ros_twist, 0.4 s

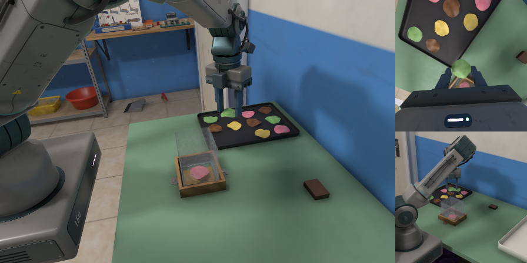R 555 135 133, 1 -1 -100, 62 -78 1, 48. Base. Camera 389 -451 451, 11 84 -53, 98 -18 -9

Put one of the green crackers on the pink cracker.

twist: {linear: {x: -0.158, y: -0.138, z: 0.035}, angular: {x: 0.00, y: -0.01, z: -0.23}}
gripper: {position: 0.047}
cmd_vel: {linear: {x: 0.000, y: 0.000}, angular: {z: 0.000}}
